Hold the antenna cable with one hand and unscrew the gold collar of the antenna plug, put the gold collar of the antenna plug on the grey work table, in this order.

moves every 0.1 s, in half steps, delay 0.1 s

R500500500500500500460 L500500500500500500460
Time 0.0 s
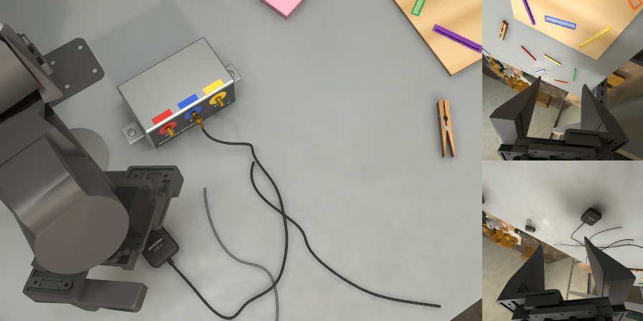C573 R463635264529588462521533592075 L597635347502588453578528555075

R502500504502504501460 L486498495502500504460
R506498512506508502460 L464498485501500511462
R511496521514516505477 L432494470502498520500
R518494532518524509500 L399492454504498528500
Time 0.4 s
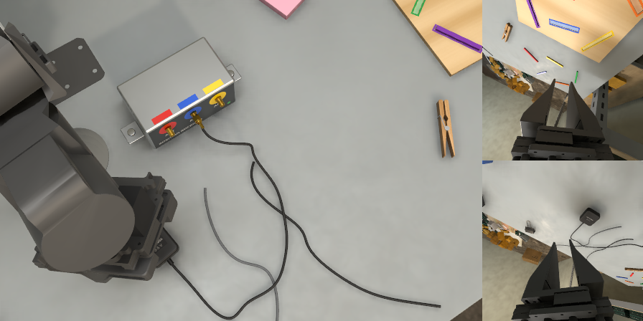C573 R464635266527589463523531592020 L594635345499588453577531556026

R524494541523530510500 L376490444505498532500
R526496551523534510500 L365488443505498532500
R527496554524534511500 L365490443505498532500
R529496558523534513500 L363494442507498531500
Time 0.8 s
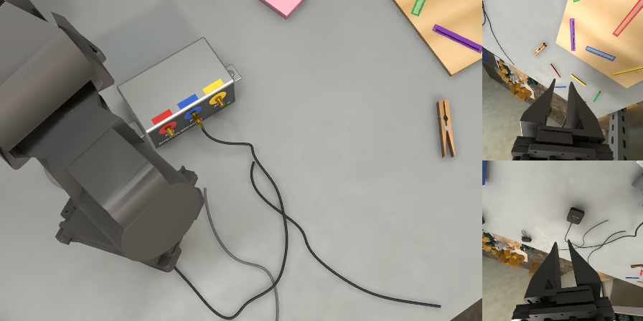C573 R468634273517594471538521590020 L573634336483588455570542558026

R530496559523534513500 L363498442505498529500
R533498561524534511500 L360500442505500529500
R533500561524534511500 L360502442505500529500
R535500563524534511500 L360508442506500528500
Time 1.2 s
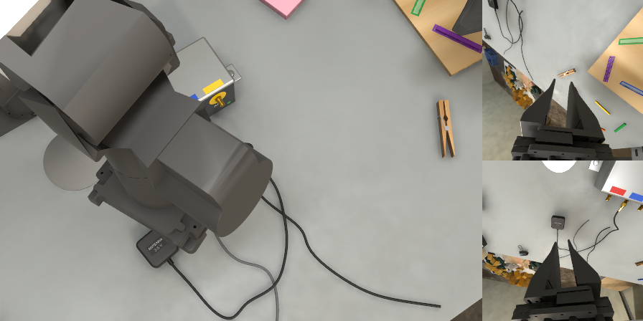C573 R473634283506598483554511583020 L551633326469585457561552559026

R535502565524534511500 L363512442506498528500
R535502565524532511500 L364514440506498528500
R537506564524532511500 L365518439505498529500
R538508562524534511500 L365524439505500529500
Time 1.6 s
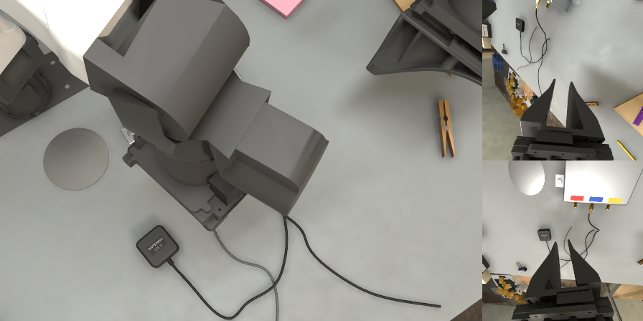C573 R479634294497600497569504572020 L528635316456581460552559562026

R534510557523532510500 L376532447504500528500
R529512551521528509500 L394540453503500525500
R522512540517522508500 L421540464502500520500
R517512531514516505500 L444542474503500515500
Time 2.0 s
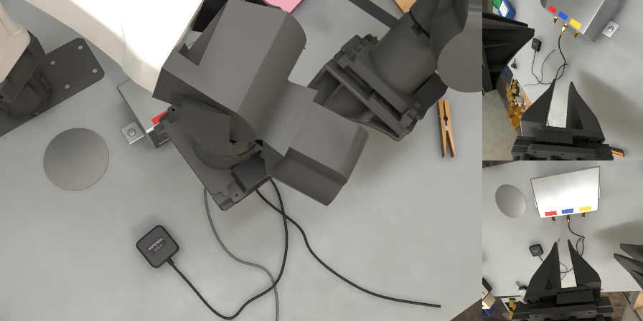C573 R484636303492599511581499559020 L508641307444573461542565563026

R512510520509510505500 L465534486
hold
hold
R502500504500502500500
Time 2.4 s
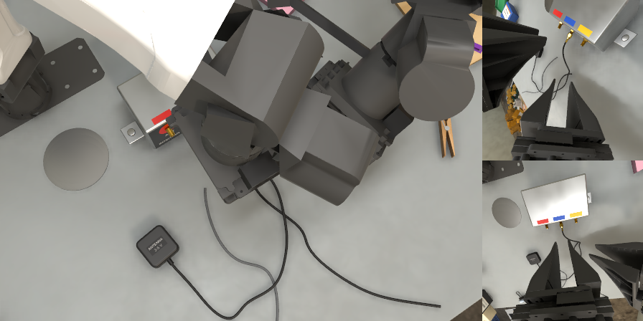C573 R486638306491598516584499554020 L503645304441571461538567564026

hold
hold
L493514502
L491524498
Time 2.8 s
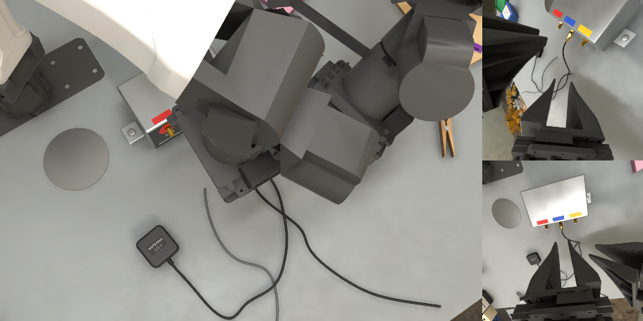C573 R486637306491598516584499554020 L503645304441571461538567564026

L488536493500500503500
L483544487
L478546486499502502500
L477544487
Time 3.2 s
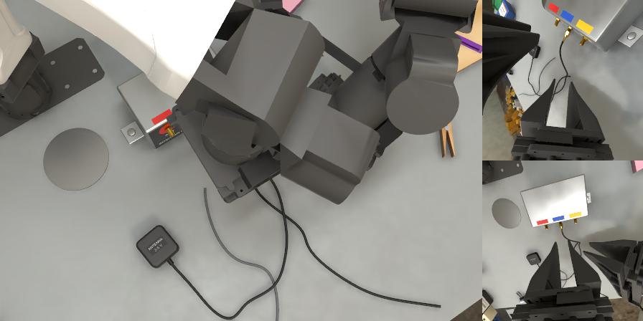C573 R486637306491598516584499554020 L501651302440570461538567564026

L479538488
L481530488498500499500
L487518490
L492508491497500500500
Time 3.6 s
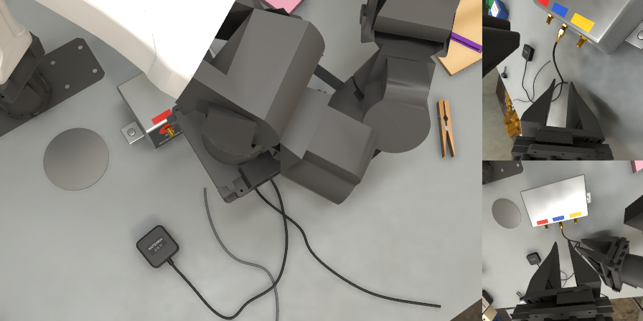C573 R486637306491598516584499554020 L497657301440571462539567563026

hold
hold
L497500498500500500474
hold
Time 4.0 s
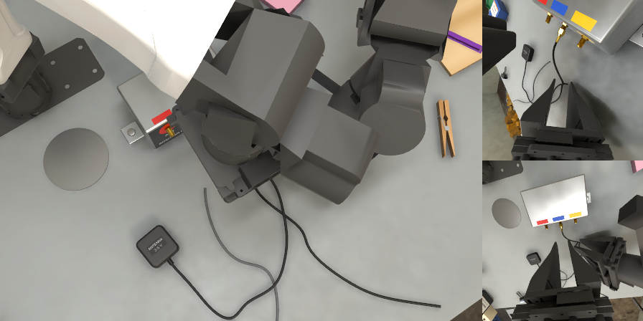C573 R486637306491598516584499554020 L497658300440570461539568563025

hold
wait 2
L497498498496500502500
L498496496486500505500
R500508503500500503500 L498494496478502508500
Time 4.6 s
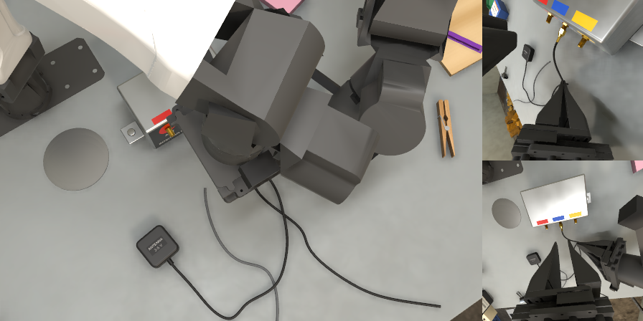C573 R486637306491598516584499554020 L497657300440570461538568562000

R499518507497500508500 L498490499471502511500
R497532513492500514500 L498484496466502511500
R495542516488500521500 L502480494462502513500
R493550515486500525500 L503480492462502513500
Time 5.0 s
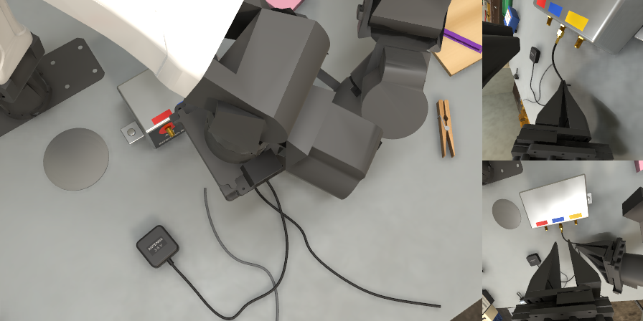C573 R486640307488598514584503554020 L497657299437560452535578551000

R490554513485502526500 L503478492462502513500
R487550510485502526500 L502480494462502513500
R485544506487500523500 L501484496463504515500
R488536503490500520500 L504490498469502511500
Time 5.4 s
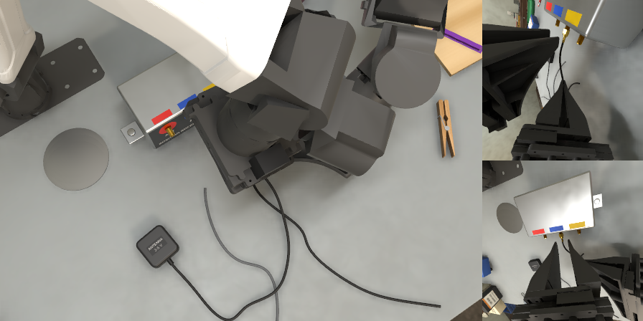C573 R484648310474596507583519552020 L497653297432543440529590531000

R489530501492500517500 L503494500475502509500
R492520501494500511500 L503496500482502506500
L503498500
hold
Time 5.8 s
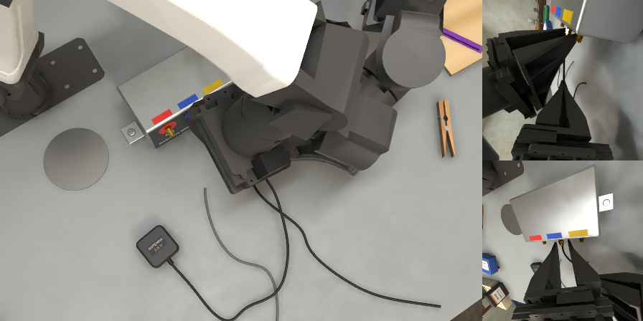C573 R483653310465593502581530551020 L497651297429528435524596516000

hold
R497506500499500502487
hold
hold
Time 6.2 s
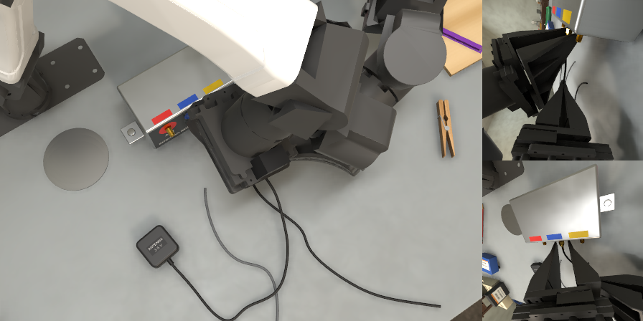C573 R482653310464593501581530551018 L497651297429527435524596514000

hold
hold
R499502502506500492497
R502498501514500478500
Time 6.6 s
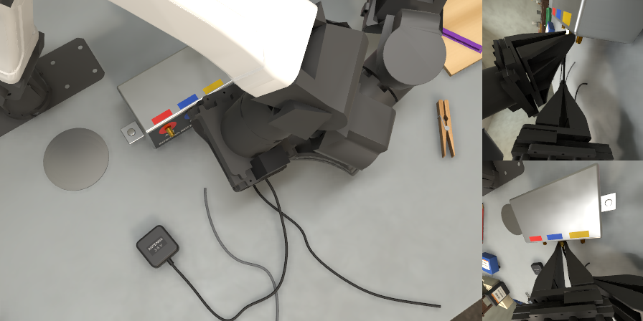C573 R482653310464593501581530551008 L497651297428527436524596514000

R503498502525498461500
R505496504535500446500
R506496502539500437500
R506496502542500433500
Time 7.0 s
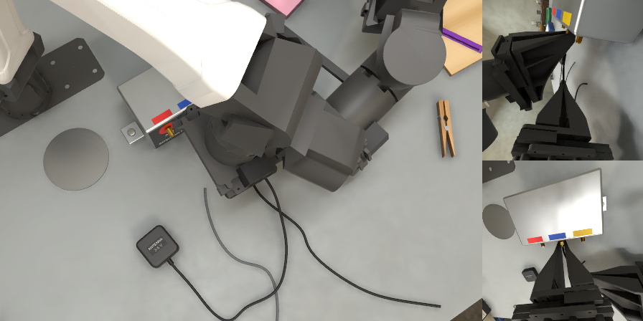C573 R483653310487598515584503553007 L497651297428527436524596514000

R504496501542498433500
R506496499540500432500
R506496499539500434500
R504494498539500434500
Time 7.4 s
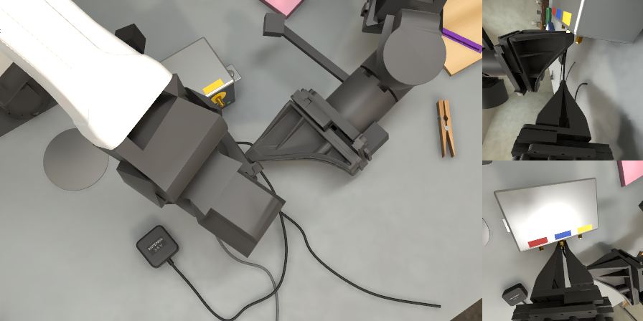C573 R483653310523589538577459549007 L497651297428527436524596514000

R504494498539500434500
R504494498540500432500
R502494497538500438500
R504494495534502443500
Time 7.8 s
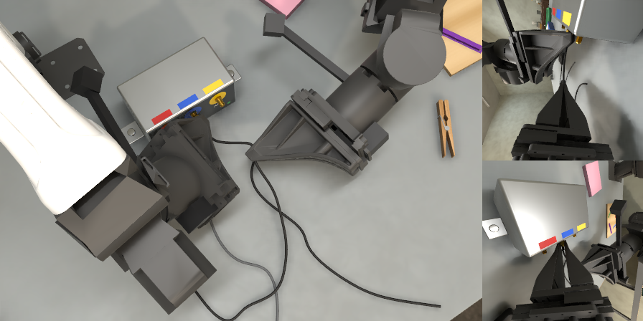C573 R484653310552563557553423536007 L497651297428527436524596514000

R504496495525502458500
R503496492514504475500
hold
R503498492
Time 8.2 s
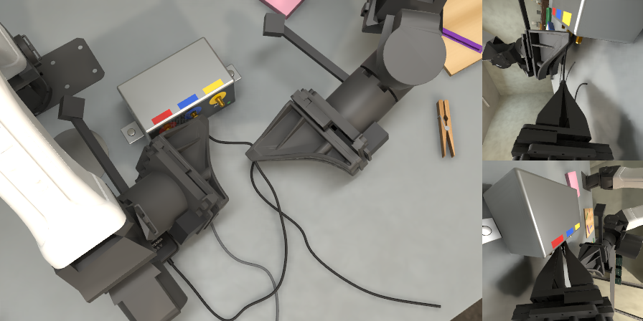C573 R484652310563542565535410524007 L497651297428527436524596514000

R503498492500502497500
hold
hold
hold
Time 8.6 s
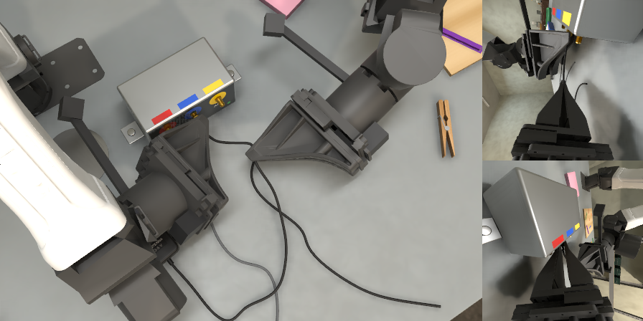C573 R484652310563542565535409524007 L497651297428527436524596514000

R503498492500502497510
hold
hold
R501498496494502508500
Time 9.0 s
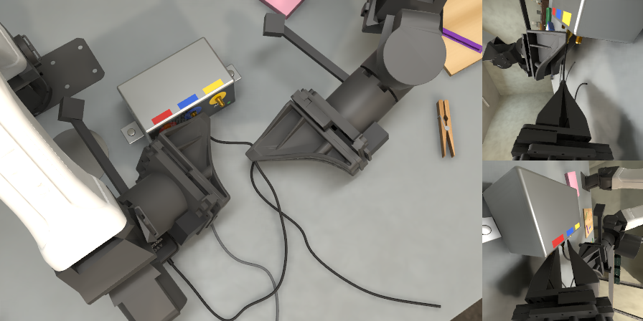C573 R484652310564542565535409524017 L497651297428527436524596514000

R498500499486502522500
R497500500476502537500
R496502502469500549500
R499502502464500556500
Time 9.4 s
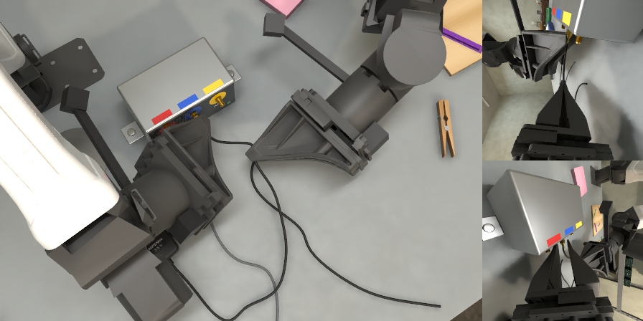C573 R483652310557556560547418531017 L497651297428527436524596514000

R500502497462502559500
R502500494459502559500
R501498496460502558500
R500498497460500558500
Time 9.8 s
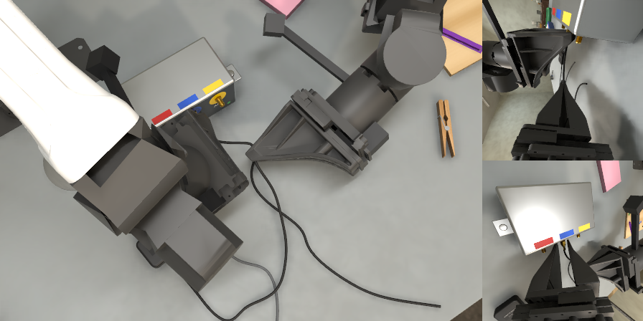C573 R483653310532583545572448546017 L497651297428527436524596514000

R500498500462500559500
R498500499461500561500
R497502500461500561500
R496500499461500561500
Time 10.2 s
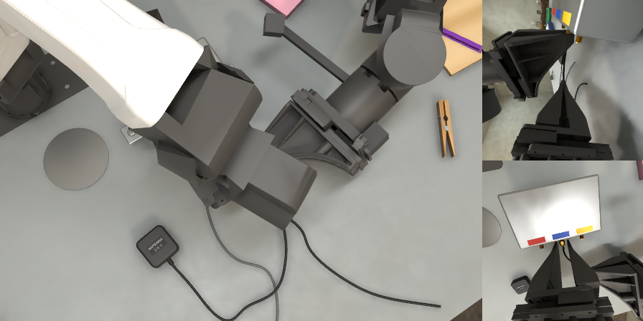C573 R483653310500597524583487554017 L497651297428527436524596514000

R496500499463500560500
R496500499464500556500
R497500500468500551500
R497498500476500537500
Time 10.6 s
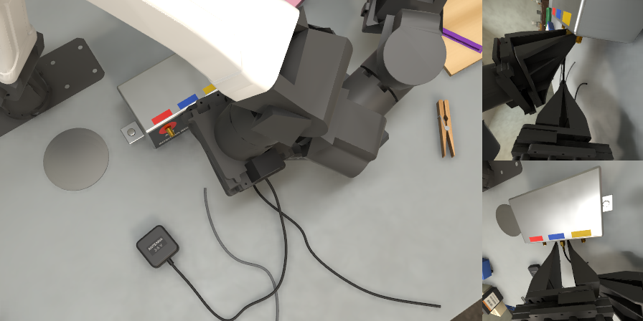C573 R482653310467594503581527552017 L497651297428527436524596514000

hold
R500500500
hold
R500500500499500502489
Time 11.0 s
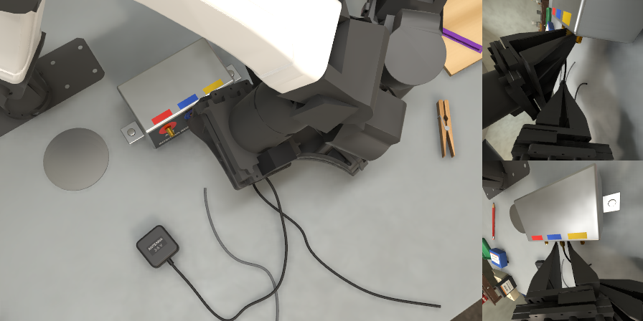C573 R482653310456590496577540549017 L497651297428527436524596514000

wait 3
R500500500499500502497
R500500500505500494500
R503500500513500480500
R504500501524500463500
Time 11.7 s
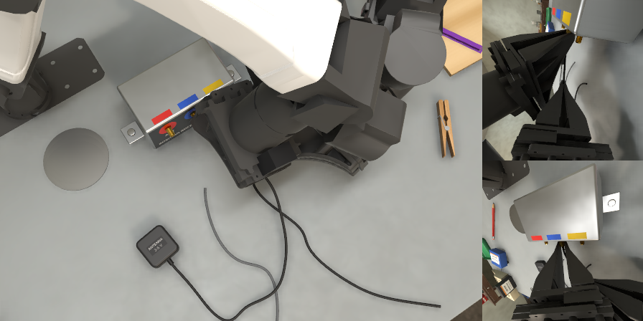C573 R482653310456590497578539549008 L497651297428527436524596514000

R504500501532500449500
R504500501535500441500
R504500501536500437500
R506500499536500437500
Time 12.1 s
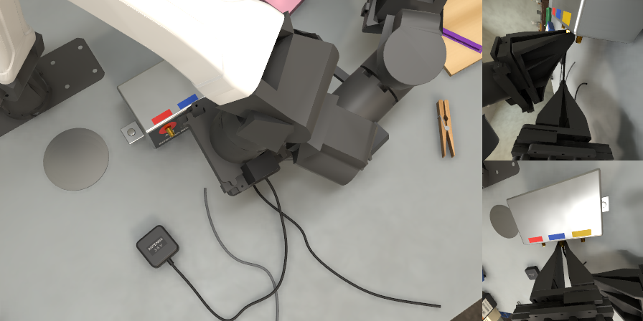C573 R482653310480597513584510553008 L497651297428527436524596514000

R506500499538498438500
R504500498538498438500
R503500500538498438500
R501498498535500439500
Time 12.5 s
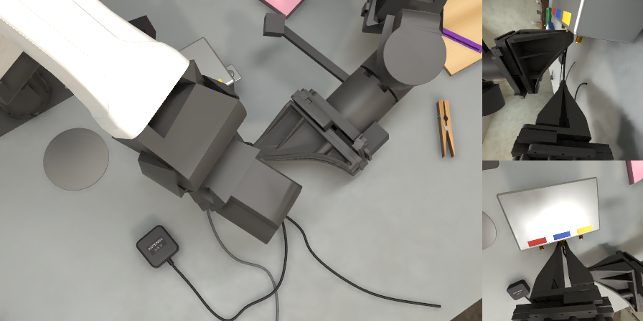C573 R483653310515593535580468551008 L497651297428527436524596514000

R501498498537500440500
R501498498537500440500
R501498498537500440500
R501496498534502443500
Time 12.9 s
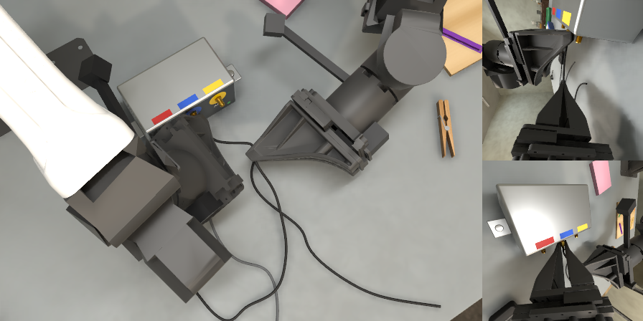C573 R483653310545572554561432540008 L497651297428527436524596514000

R502496497529502449500
R502498494521502463500
R502498494
hold
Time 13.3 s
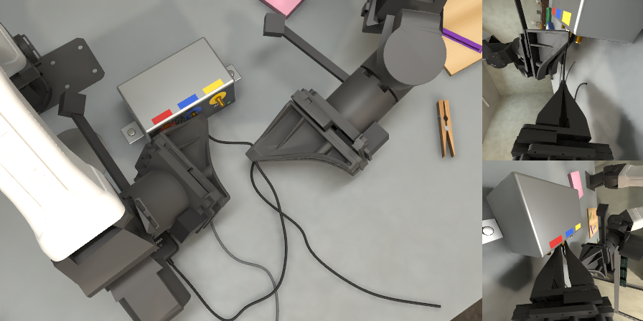C573 R483652310562545565538411525008 L497651297428527436524596514000

hold
hold
R502498494500502497509
hold
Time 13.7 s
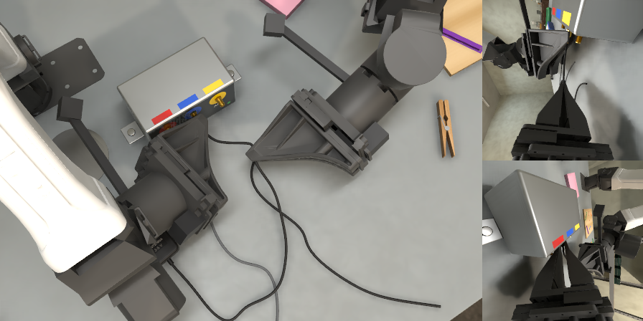C573 R483652311563542565535409524008 L497651297428527436524596514000

hold
R501500496495502506500
R500500497487502520500
R500502497476502537500
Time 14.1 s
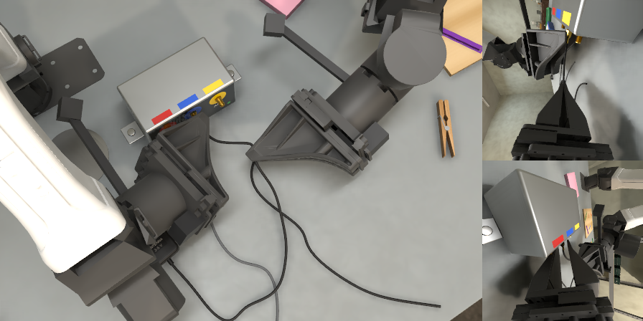C573 R483652310563542565536410524017 L497651297428527436524596514000

R500502500468500548500
R499502502463500557500
R501502498462500559500
R502500494460502558500
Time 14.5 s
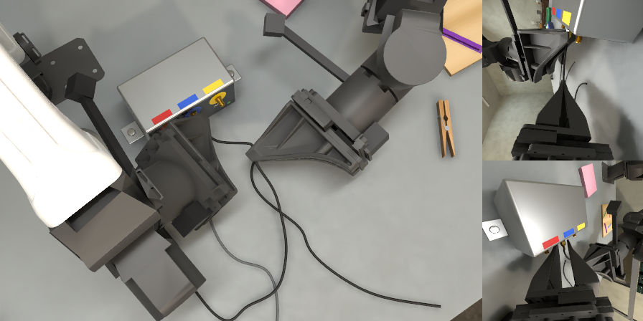C573 R483652311549566556557427537017 L497651297428527436524596514000

R502500494459502559500
R500498497459502559500
R501498498459500559500
R498498499461500561500
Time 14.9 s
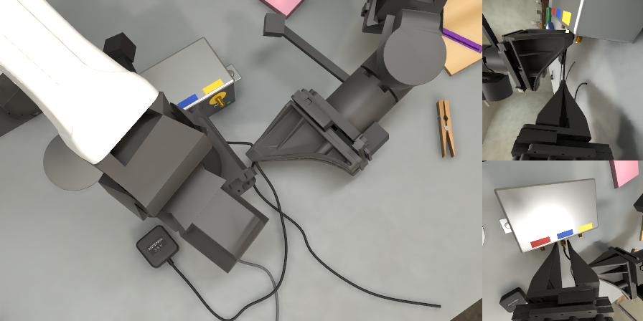C573 R483653310521590538578461550017 L497651297428527436524596514000

R497500500462500562500
R494500501462500562500
R497500500461500561500
R497498500463500557500
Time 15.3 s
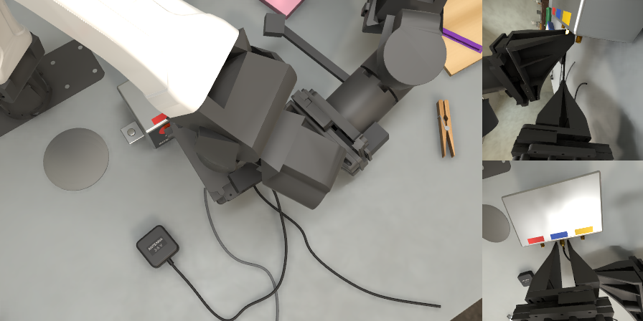C573 R483653310487598516584503554017 L497651297428527436524596514000

R497498500468500551500
R497498500476500537500
R498500499486500522500
R500500500
